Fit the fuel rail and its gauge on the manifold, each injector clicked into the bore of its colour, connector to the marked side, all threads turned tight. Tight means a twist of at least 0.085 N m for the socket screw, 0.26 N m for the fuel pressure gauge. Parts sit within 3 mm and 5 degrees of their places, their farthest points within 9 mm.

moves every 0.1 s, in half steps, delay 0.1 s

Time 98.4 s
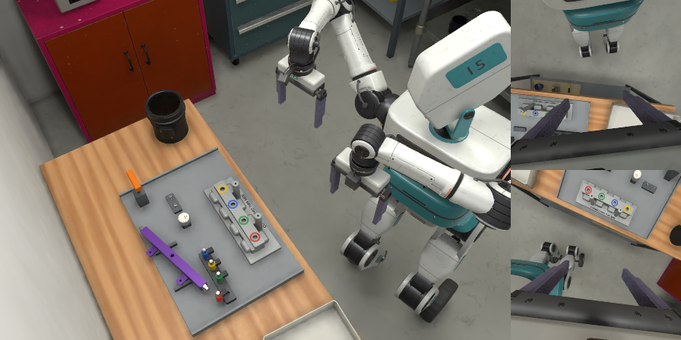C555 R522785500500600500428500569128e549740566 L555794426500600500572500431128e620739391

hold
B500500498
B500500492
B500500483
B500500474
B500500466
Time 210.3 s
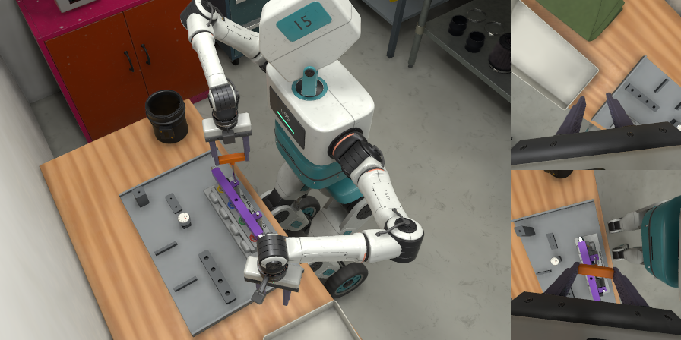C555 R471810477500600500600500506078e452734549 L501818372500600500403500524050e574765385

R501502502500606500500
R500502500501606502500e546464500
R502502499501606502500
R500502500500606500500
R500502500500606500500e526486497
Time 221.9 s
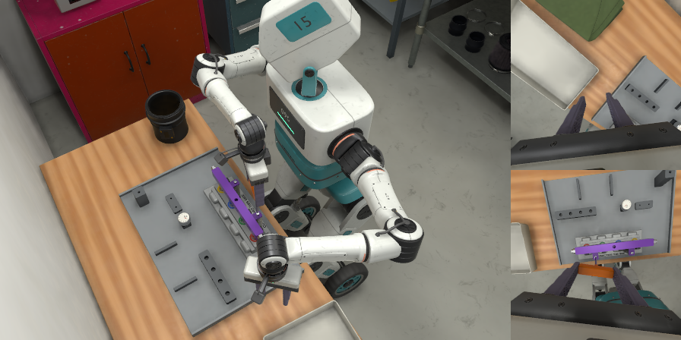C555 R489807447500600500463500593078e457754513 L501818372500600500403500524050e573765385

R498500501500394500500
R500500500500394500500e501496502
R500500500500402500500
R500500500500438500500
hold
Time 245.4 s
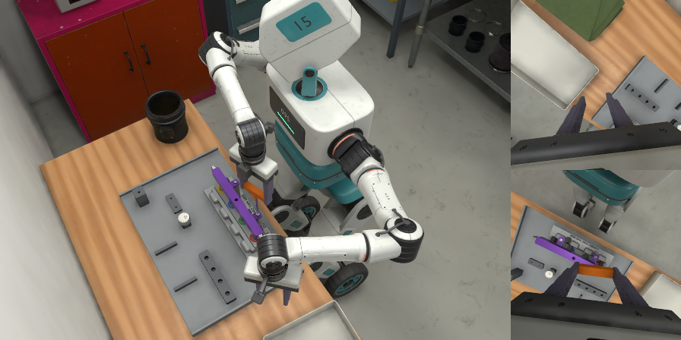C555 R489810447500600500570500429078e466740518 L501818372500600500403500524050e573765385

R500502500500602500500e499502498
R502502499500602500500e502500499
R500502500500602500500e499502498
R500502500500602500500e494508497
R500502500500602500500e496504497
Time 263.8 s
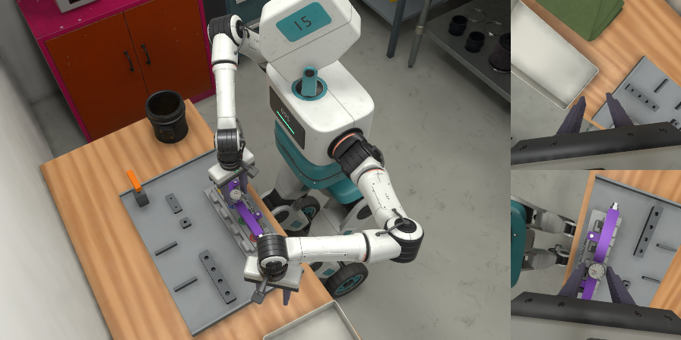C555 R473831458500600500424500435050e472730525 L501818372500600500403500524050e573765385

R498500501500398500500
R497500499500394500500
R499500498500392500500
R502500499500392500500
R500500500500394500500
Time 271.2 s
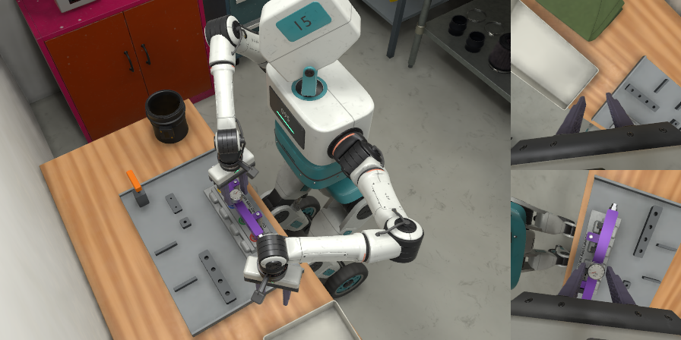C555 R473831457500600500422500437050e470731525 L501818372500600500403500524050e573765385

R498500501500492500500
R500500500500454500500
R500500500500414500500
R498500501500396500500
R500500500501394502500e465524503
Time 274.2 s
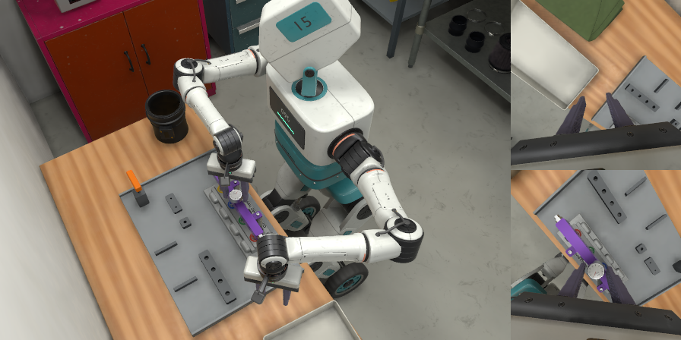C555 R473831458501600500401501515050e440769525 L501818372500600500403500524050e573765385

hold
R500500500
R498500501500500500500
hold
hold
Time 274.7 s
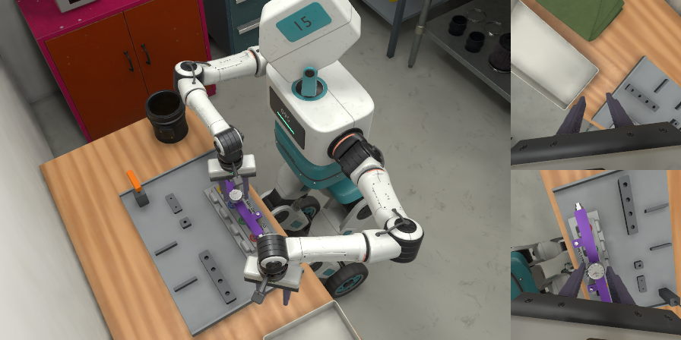C555 R473831458500600500401500488050e440771525 L501818372500600500403500524050e573765385

R500500500500500500483
hold
hold
hold
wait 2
R500500500500508500500
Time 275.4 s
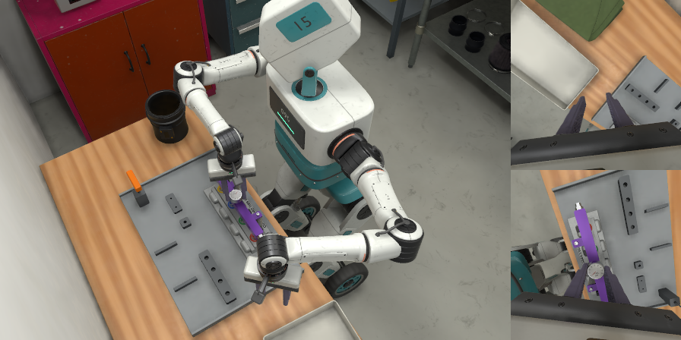C555 R473831458500600500401500488038e440771525 L501818372500600500403500524050e573765385

R500500500500546500493
R500500500500586500504e503480505
R500500500500604500500
R500500500500608500500
R500500500500608500500
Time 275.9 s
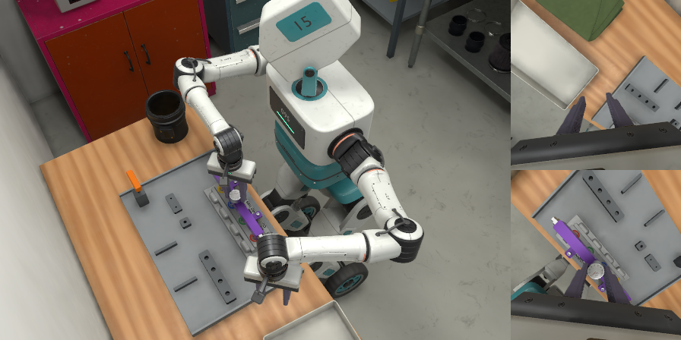C555 R473831458500600500409500541038e441767525 L501818372500600500403500524050e573765385

R500500500500606500500
R500500500500608500500e507474505
R500500500500608500500
R500500500500608500500
R500500500500608500500
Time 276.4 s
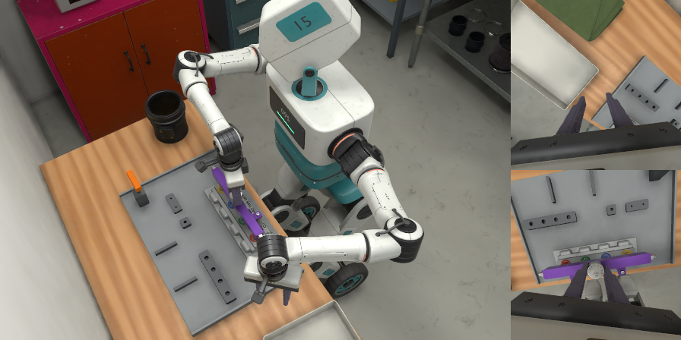C555 R473831457500600500487500599038e442762526 L501818372500600500403500524050e573765385

R500500500501606502500
R499500503501606502500
R499500503500608500500e514470504
R499500503500608500500
R501500502500608500500
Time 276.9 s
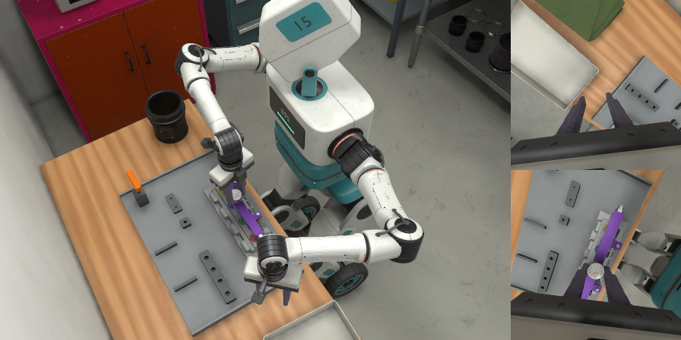C555 R473831457500600500578500563038e445755527 L501818372500600500403500524050e573765385

R501500502500608500500
R501500502500608500500e522468499
R501500502502606499500
R501500502502606499500
R501500502500608500500
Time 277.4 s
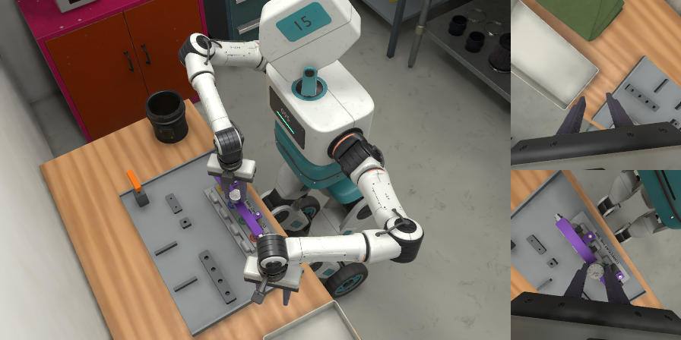C555 R473831457500600500594500466038e450748527 L501818372500600500403500524050e573765385

R501500502500608500500
R501500502502608499500e533466498
R501500502502608499500
R501498502500606500500
R503498501501606502500
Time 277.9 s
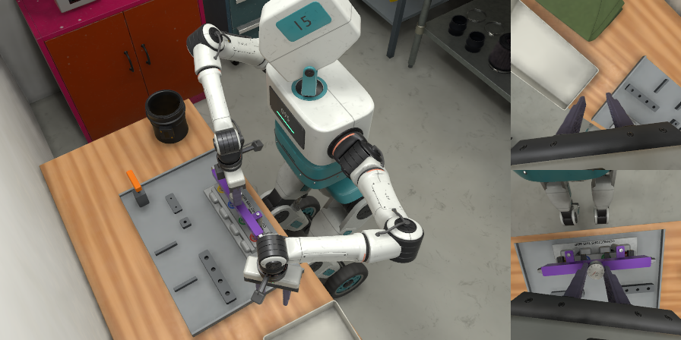C555 R473831457500600500520500402038e458739527 L501818372500600500403500524050e573765385

R503498501501608502500
R503498501500608500500
R503498501500600500500
R503498501500562500500
hold
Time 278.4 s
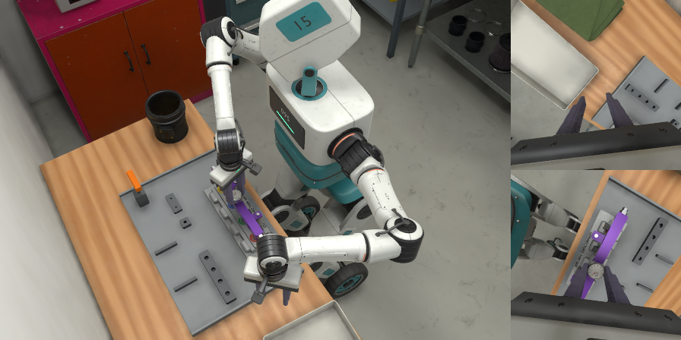C555 R473831458500600500428500430038e469732526 L501818372500600500403500524050e573765385

hold
hold
R502498499500498500512
hold
hold
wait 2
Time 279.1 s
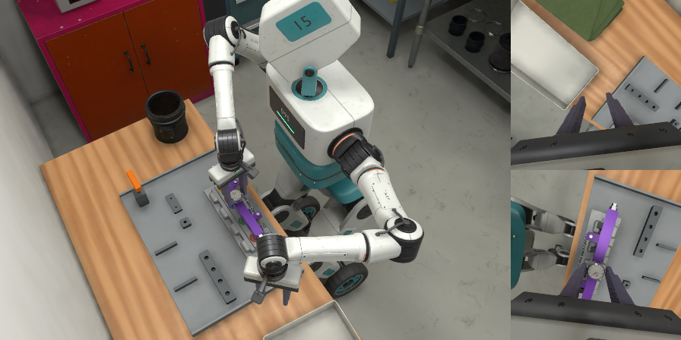C555 R473831457500600500422500437050e470731525 L501818372500600500403500524050e573765385

R498500501
R498500501500478500500
R500500500500436500500
R500500500500408500500
R500502500500402500500
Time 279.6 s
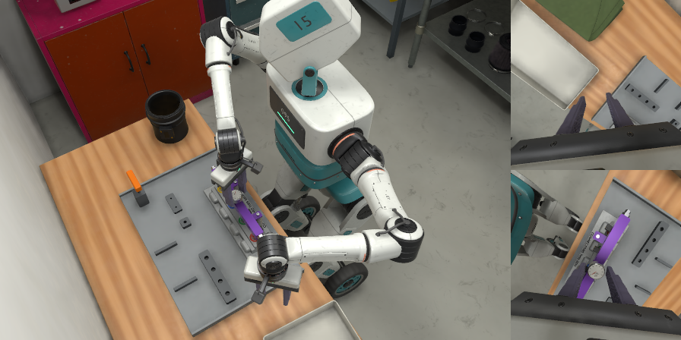C555 R473831457500600500446500416050e467733526 L501818372500600500403500524050e574765385

R500502500500400500500
R500500500500400500500
R500500500500400500500e473524501
R498500501500400500500
R500500500500400500500
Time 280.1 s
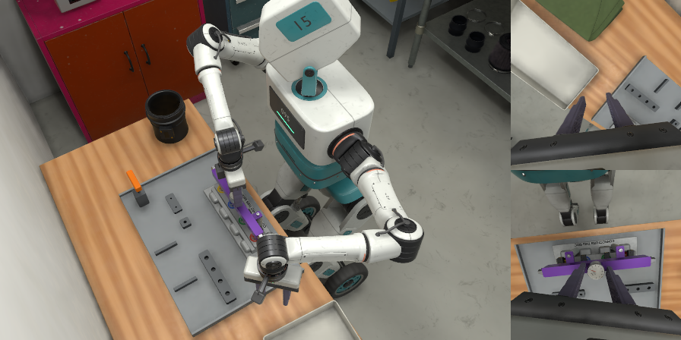C555 R473831458500600500537500407050e457740527 L501818372500600500403500524050e574765385

R500500500500400500500
R500500500500424500500
R500500500500464500500
hold
hold
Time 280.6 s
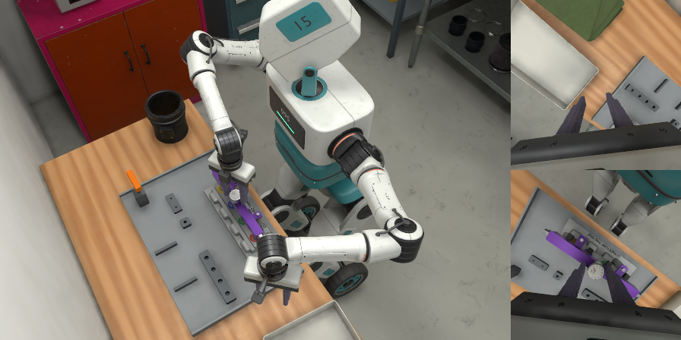C555 R473831458500600500585500448050e451746528 L501818372500600500403500524050e573765385

R500500500500500500479
hold
hold
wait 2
R500500500
R500500500500508500500
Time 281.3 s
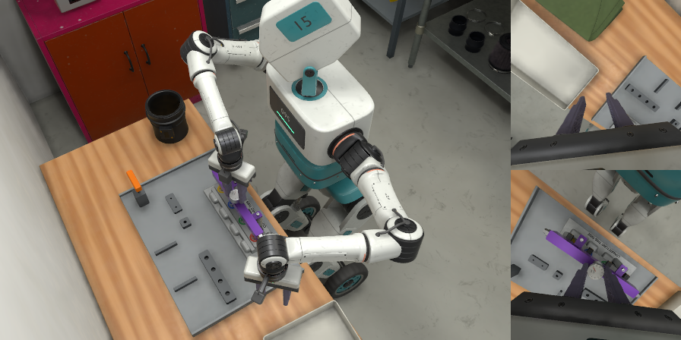C555 R473831458500600500585500448037e451746527 L501818372500600500403500524050e573765385

R500500500500544500500
R500500500500580500500
R500500500500598500500e530470500
R500500500500600500500
R500500500500600500500
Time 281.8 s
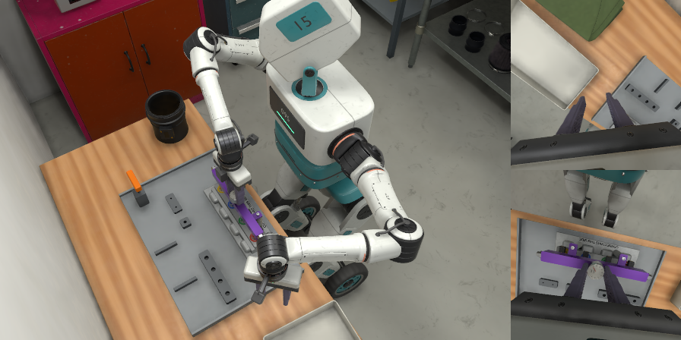C555 R473831457500600500549500413037e455742527 L501818372500600500403500524050e573765385

R500500500500598500500
R500500500500578500500
R500500500500558500500
R499500503500550500500
R499500503500548500500
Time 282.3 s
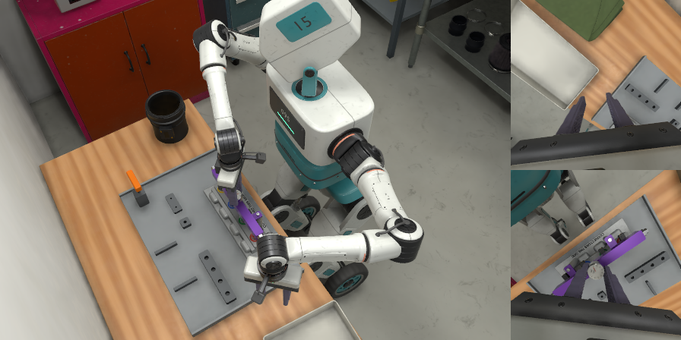C555 R473831457500600500472500404037e462736527 L501818372500600500403500524050e573765385

R499500503500548500500
R501500502501546502500
R501500502501530502500
hold
R499500503
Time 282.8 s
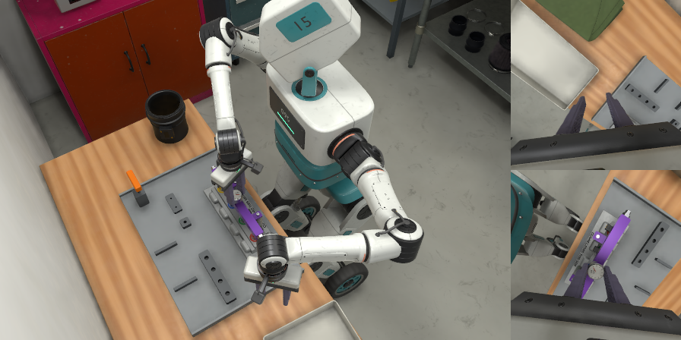C555 R473831457500600500438500421037e467733526 L501818372500600500403500524050e573765385

hold
R499500503500502500522
hold
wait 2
R498498501500502500500
hold
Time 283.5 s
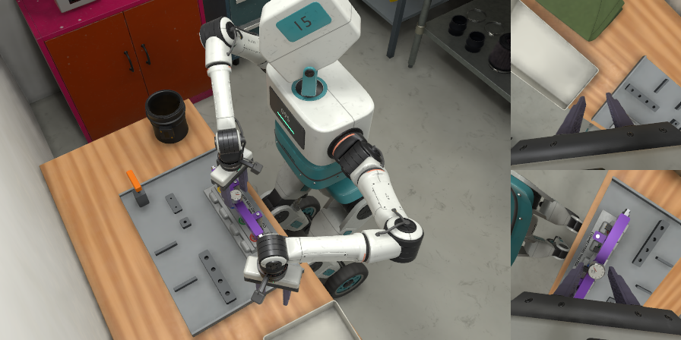C555 R473831458500600500437500422059e467733526 L501818372500600500403500524050e573765385

R500498500
R502484499
R500464500
R493438504500496500500
R483424514500492500500
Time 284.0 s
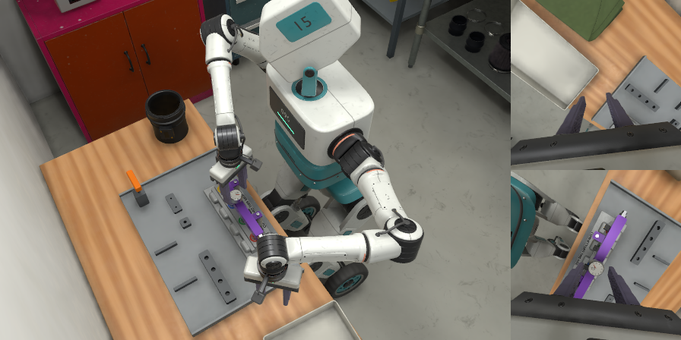C555 R473825458500600500437500422059e467732527 L501818372500600500403500524050e573765385

R455440534500482500500
R429468553502472499500
R418484562502468499500e455502564
R416488563500468500500
R419488561500470500500
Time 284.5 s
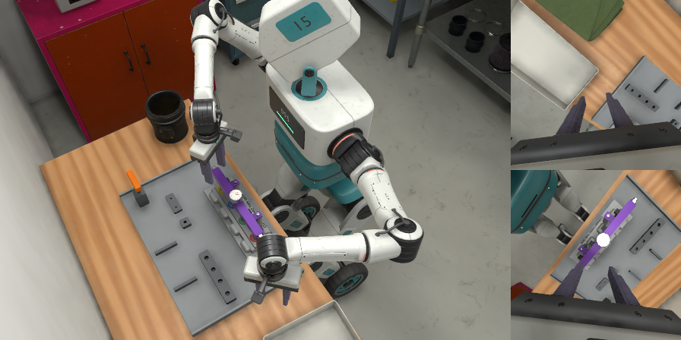C555 R457813470500600500456500410059e460730542 L501818372500600500403500524050e573765385

R425488558503472501500
R442490544501478502500
R463494528500484500500 L500500500
R483498514
hold
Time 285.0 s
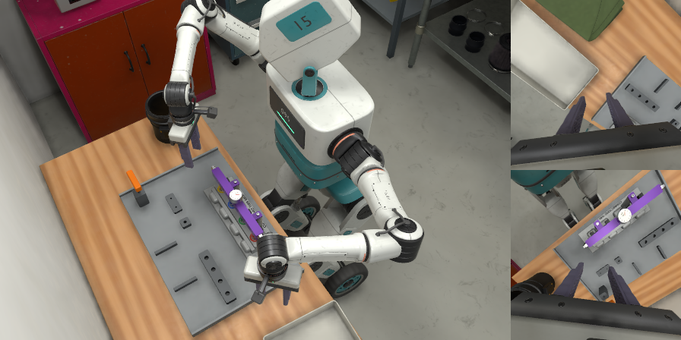C555 R441811482501600500476500403059e451733556 L501818372500600500403500524050e573765385

R500500500
R500500500501500502500
hold
hold
hold
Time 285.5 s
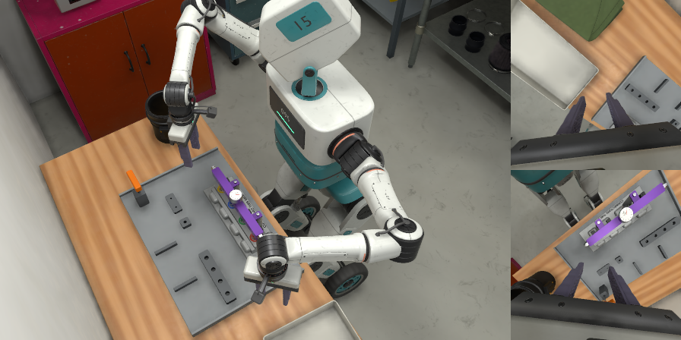C555 R441811482500600500476500403059e451733556 L501818372500600500403500524050e573765385

hold
hold
hold
hold
hold
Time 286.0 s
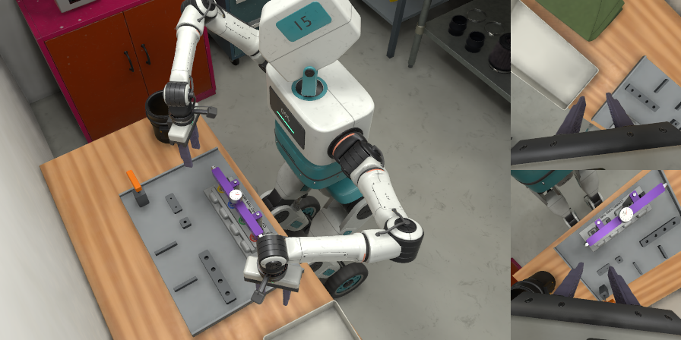C555 R441811482500600500476500403059e451733556 L501818372500600500403500524050e573765385

hold
hold
hold
hold
hold
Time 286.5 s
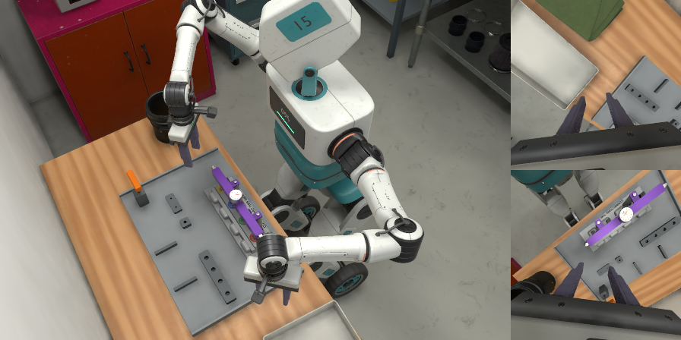C555 R441811482500600500476500403059e451733556 L501818372500600500403500524050e573765385

done
